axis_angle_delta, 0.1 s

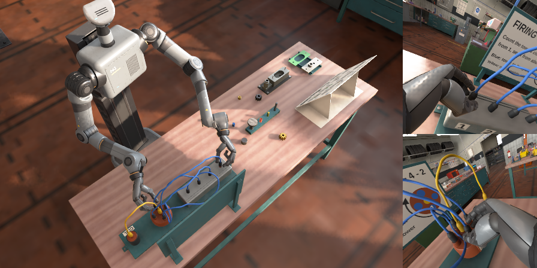R 616 -388 978, 87 11 -48, 14 -99 2, 21, tips 15 29 124, 25 69 124, 6 66 124, -13 42 59. L 740 -24 963, 10 -86 -51, -99 -14 4, 22, tips 16 -23 123, 25 -64 125, 6 -61 124, -13 -41 58. Base. Camera 1113 -618 2282, -35 42 -83, 79 61 -3

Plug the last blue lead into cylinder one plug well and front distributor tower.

right position: 0.1 0.0 1.1; rotation: 0.42 -0.91 -0.07 0.1; gripper: 2.3; thumb: 0.1 -0.2 0.0; index: 0.0 -0.2 0.0; middle: 0.0 0.0 0.0; ring: 0.0 -0.1 0.5
left position: -0.2 -0.2 1.1; rotation: -0.69 -0.68 0.26 0.1; gripper: 2.7; thumb: 0.1 0.0 0.0; index: 0.1 -0.3 -0.1; middle: 0.0 -0.5 0.0; ring: 0.0 0.1 0.5
base: 0.0 0.0 0.0
